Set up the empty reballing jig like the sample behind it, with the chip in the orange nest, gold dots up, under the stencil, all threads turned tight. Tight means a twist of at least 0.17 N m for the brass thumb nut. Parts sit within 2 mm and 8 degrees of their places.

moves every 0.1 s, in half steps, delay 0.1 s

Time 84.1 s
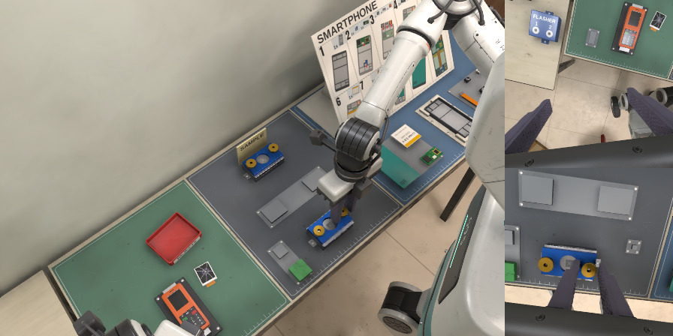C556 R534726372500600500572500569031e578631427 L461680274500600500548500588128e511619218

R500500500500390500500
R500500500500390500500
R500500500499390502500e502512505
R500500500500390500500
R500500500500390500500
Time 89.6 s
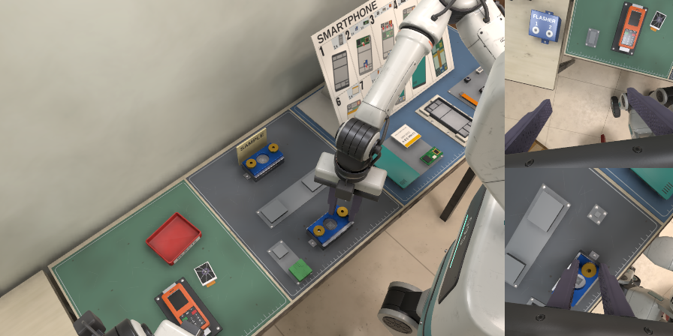C556 R534727372500600500592500460032e578625423 L461680274500600500548500588128e511619218

hold
hold
R500498500500454500500e500502500
R500498500500408500500
R500500500500392500500
R500500500500390500500
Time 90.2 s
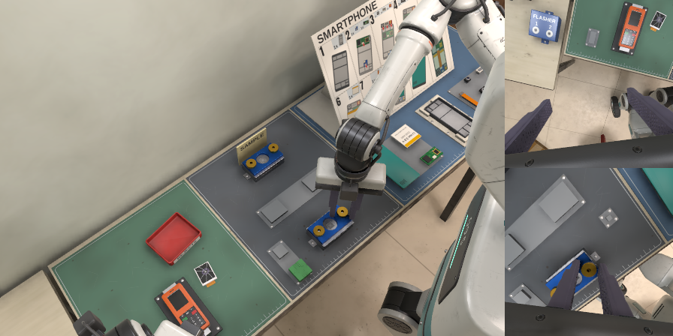C556 R535726372500600500600500493031e578626424 L461680274500600500548500588128e511619218

R500500500500390500500
R500500500500390500500e500516509
R500500500500390500500
R500500500500390500500
R498500499499390502500
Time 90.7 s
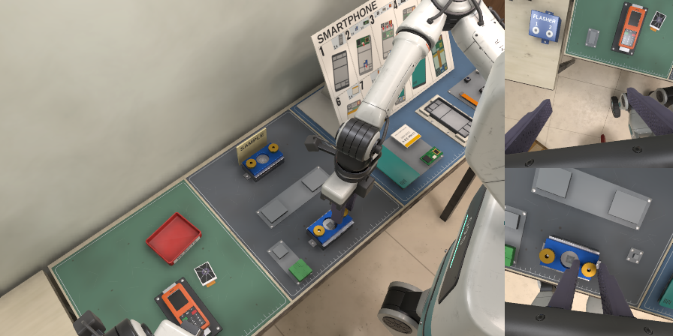C556 R535726372500600500557500582031e578632427 L461680274500600500548500588128e511619218

R500500500499390502500e502512505
R500500500500390500500
R500500500500390500500
R500500500500390500500
R500500500500390500500e500510504
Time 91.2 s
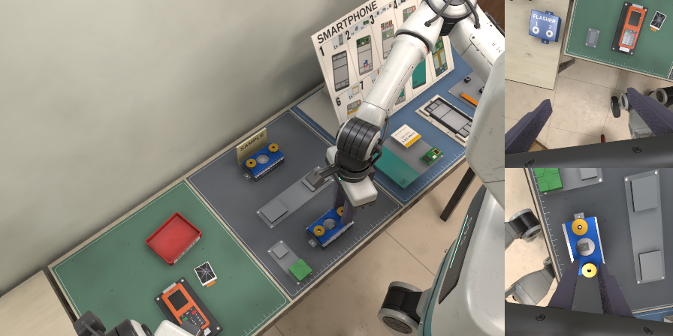C556 R534726372500600500458500591031e578636429 L461680274500600500548500588128e511619218

R500498500500390500500
R500498500500392500500
R500500500500392500500
R500500500500390500500e499508502
R500500500500390500500
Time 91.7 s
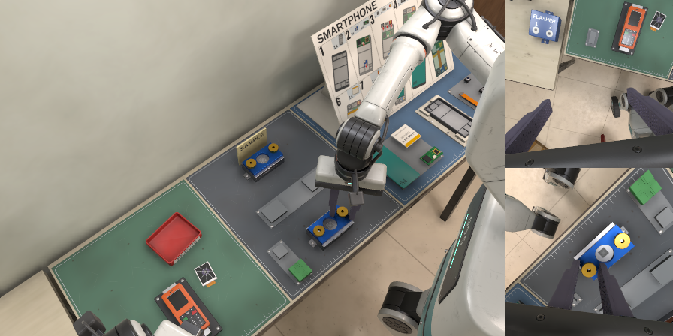C556 R534726372500600499401500511031e578640431 L461680274500600500548500588128e511619218

R500500500502390501500
R500500500502390501500
R500500500500390500500e501508503
R500500500501390498500
R499500502501390498500
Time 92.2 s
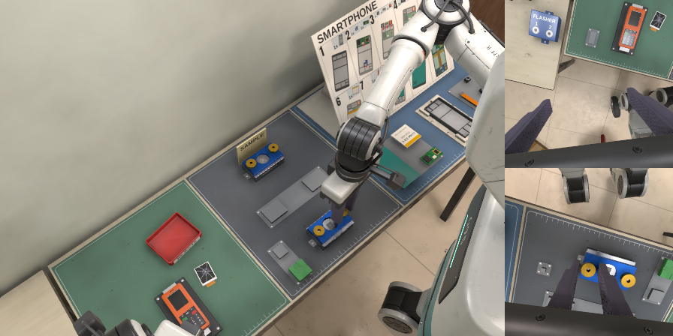C556 R534726372500600500440500420031e578643431 L461680274500600500548500588128e511619218

R500500500500390500500e501508503
R500500500500390500500
R500498500500390500500
R500500500500398500468e501506503
R500500500500434500500
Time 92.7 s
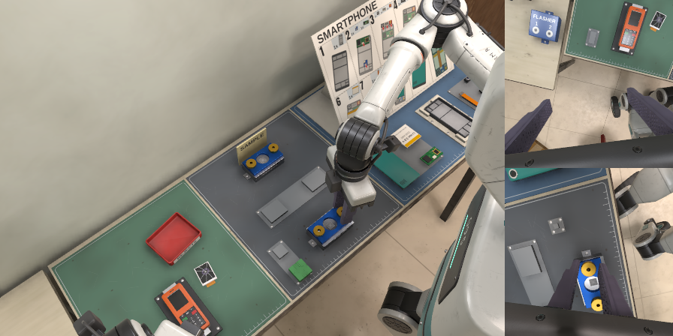C556 R534726372500600500538500408031e578645432 L461680274500600500548500588128e511619218

R500500500500480500500
R500500500500540500500
R500500500500586500500
R500500500500606500500e501488498
R500500500500610500500
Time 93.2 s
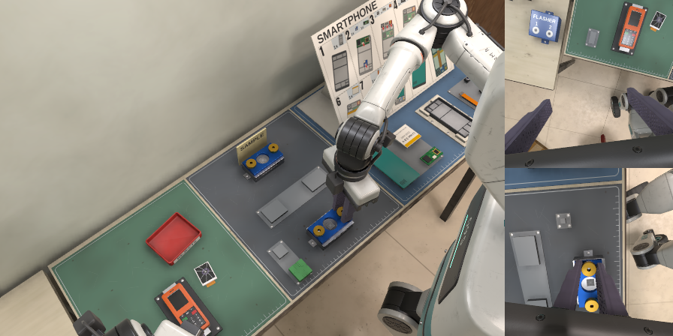C556 R534726372500600500526500403024e578644432 L461680274500600500548500588128e511619218

R500500500500610500500
R500500500500610500500e500486496
R500500500500610500500
R500500500500610500500
R500500500500612500500
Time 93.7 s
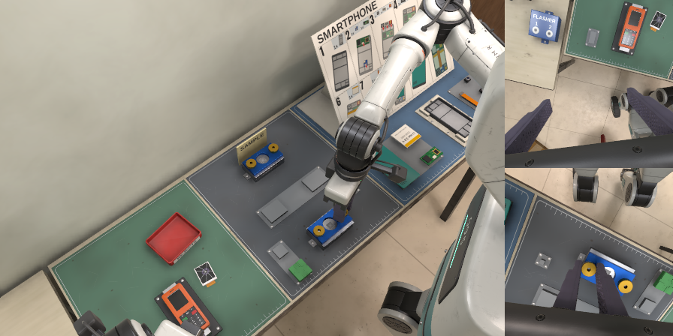C556 R534726372500600500438500422024e578642431 L461680274500600500548500588128e511619218

R500500500500612500500e500488496
R500500500500610500500
R500500500500610500500
R500500500500610500500e498486495
R498500499500610500500
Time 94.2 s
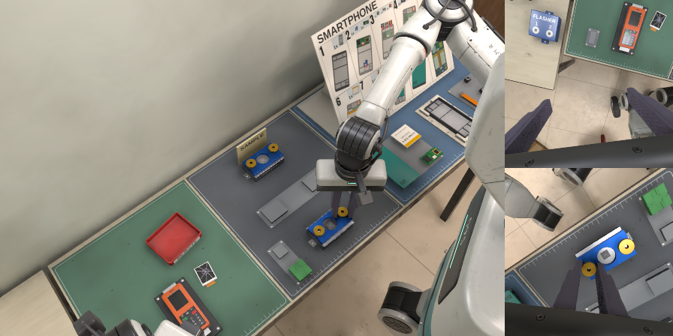C556 R534726372500600500401500514024e579640430 L461680274500600500548500588128e511619218

R498500499500610500500
R498500499500610500500e499484493
R498500499500610500500
R498500499500610500500
R498500499500610500500
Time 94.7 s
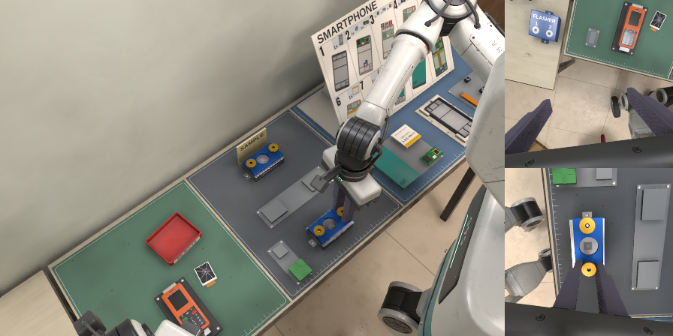C556 R535726372500600500461500592024e578635429 L461680274500600500548500588128e511619218

R498500499499610502500e500482491
R498500499499610502500
R498500499500610500500
R498500499500610500500e498480490
R498500499500610500500
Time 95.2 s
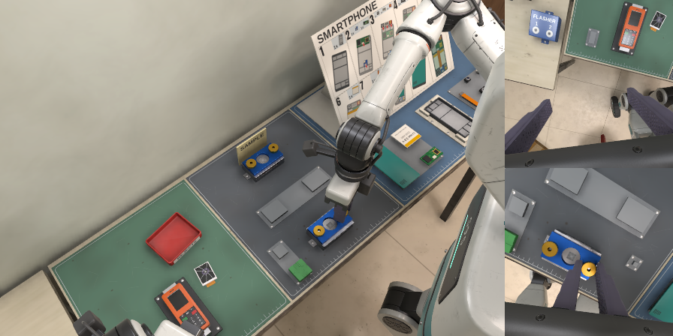C556 R535726372500600500560500580024e578632427 L461680274500600500548500588128e511619218

R500500500500610500500
R500500500500610500500
R500500500500610500500e500476485
R500500500500604500510
R500500500500566500508
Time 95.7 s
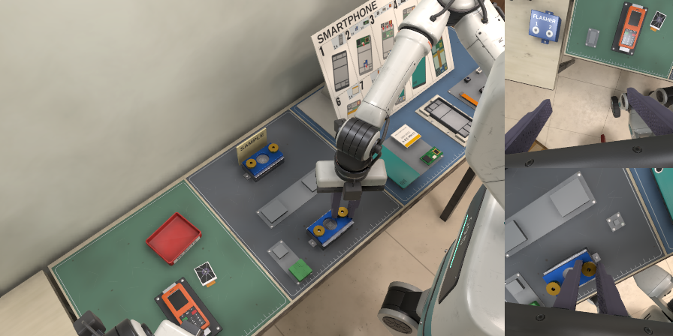C556 R534726372500600500599500490024e578626424 L461680274500600500548500588128e511619218

hold
hold
hold
hold
hold
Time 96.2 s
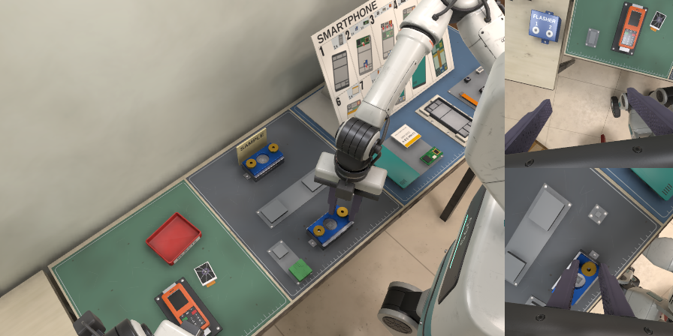C556 R534726372500600500592500462034e578624423 L461680274500600500548500588128e511619218

hold
hold
hold
hold
R500500500500456500500
R500500500500410500500
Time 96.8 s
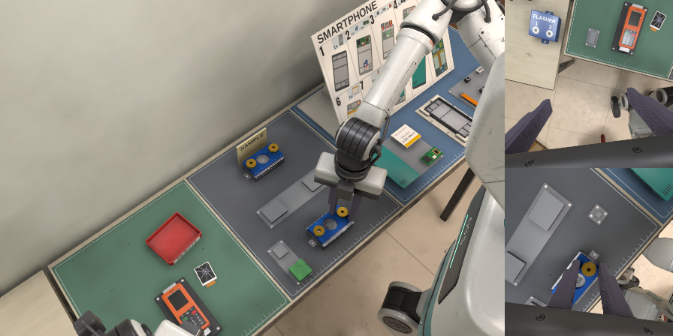C556 R534726372500600500594500466032e578624423 L461680274500600500548500588128e511619218

R500502500500392500500
R500502500500392500500e499518511
R500500500500392500500
R500500500500392500500
R500500500500392500500
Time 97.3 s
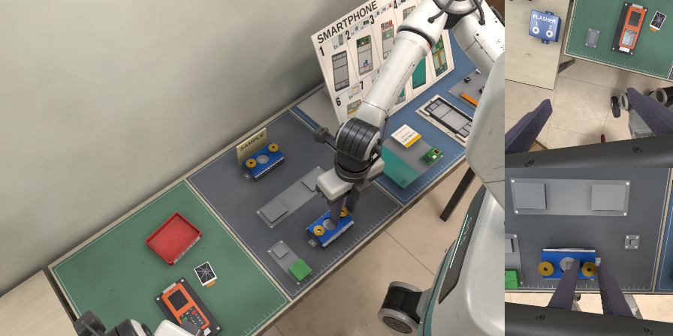C556 R534726372500600500579500561032e578630426 L461680274500600500548500588128e511619218

R500500500499390502500e503514508
R500500500499390502500
R500500500500392500500
R500500500500392500500
R500500500500392500500e500512504
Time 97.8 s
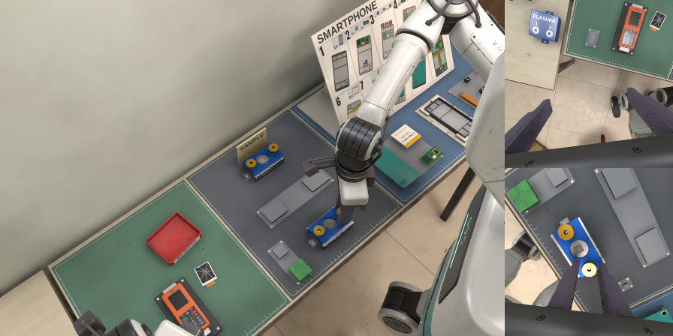C556 R535726372500600500490500599032e578634429 L461680274500600500548500588128e511619218

R500500500500392500500
R500500500500392500500
R500500500500390500500
R500500500500398500468e499508502
R500500500500434500500
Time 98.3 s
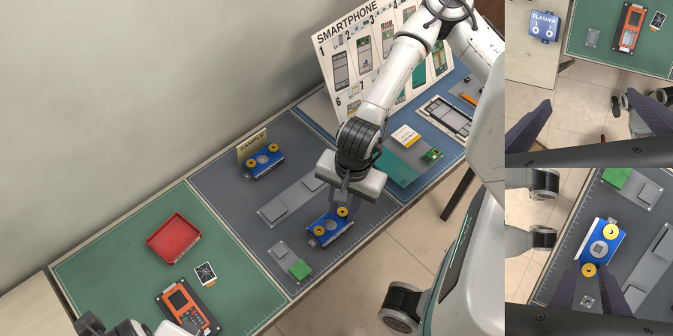C556 R535726372500600500410500543032e578639430 L461680274500600500548500588128e511619218

R498500499500480500500
R500500500500536500500
R500500500500580500500
R500500500500598500500e500486496
R500500500500600500500
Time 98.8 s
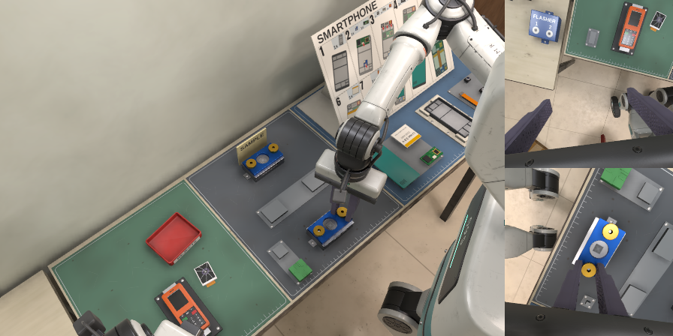C556 R534726372500600500420500560023e578639430 L461680274500600500548500588128e511619218

R500500500500600500500
R500500500500600500500e499484493
R500500500500600500500
R500498500500602500500
R500498500500602500500
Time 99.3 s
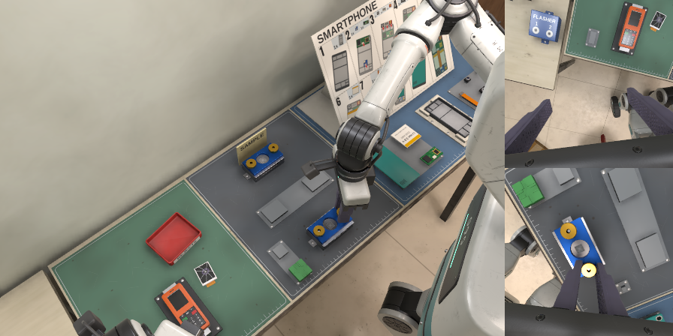C556 R534726372500600500502500600023e578635429 L461680274500600500548500588128e511619218

R500498500500600500500e500482491
R501498498500600500500
R501498498500600500500
R501498498500602500500e499480488
R501498498500596500500
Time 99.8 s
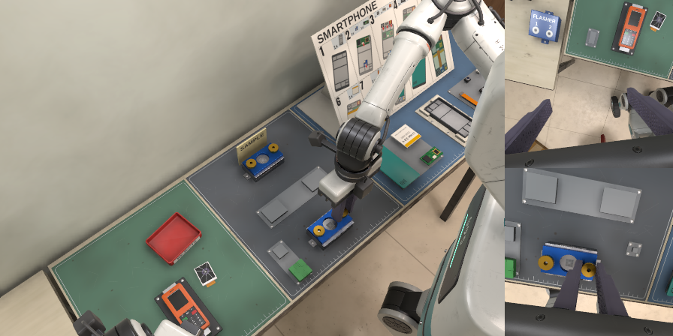C556 R534726372500600500582500558023e578631427 L461680274500600500548500588128e511619218

R501498498500562500500
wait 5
R499498502500502500500
hold
hold
R499498502500538500500
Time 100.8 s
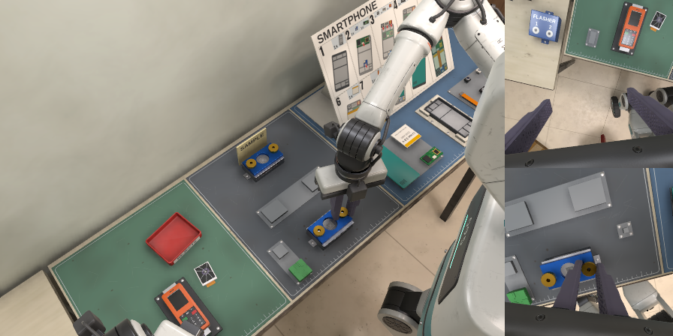C556 R535726372500600500597500525024e578628425 L461680274500600500548500588128e511619218

R499498502500574500500
R500498500500588500500
R500498500500584500500e500478487
R500498500500554500500
R500498500500520500500
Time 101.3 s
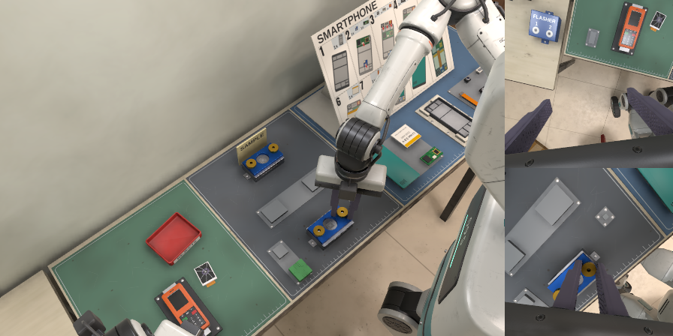C556 R535726372500600500595500469024e578625423 L461680274500600500548500588128e511619218

hold
hold
R500498500500502500510
hold
hold
R500498500500500500500
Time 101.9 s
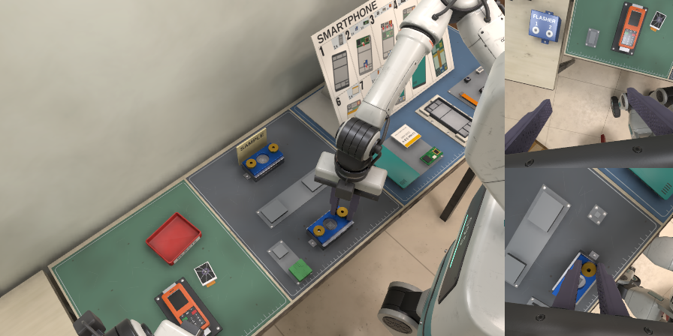C556 R534726372500600500592500460034e578624423 L461680274500600500548500588128e511619218

R500494500
R500486500
R500470500500494500527
R500452500500486500500
R500444500500478500500
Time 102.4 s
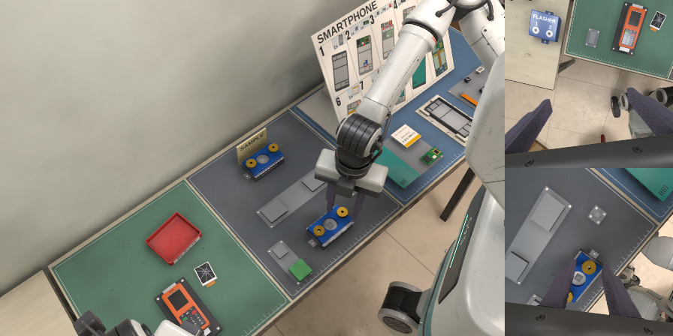C556 R534722372500600500592500462055e580623423 L461680274500600500548500588128e511619218

R500448500500472500500
R500452500500468500500
R500452500500466500500
R503458499501470498500
R500468500501478498500
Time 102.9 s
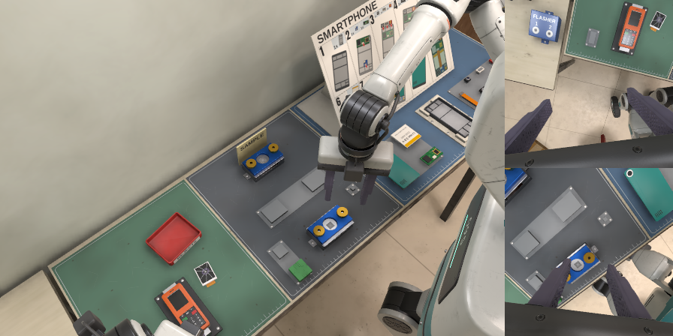C556 R534708372500600500599500488060e585620424 L461680274500600500548500588128e511619218

R500480500500486500500
R500492500
hold
hold
hold
hold
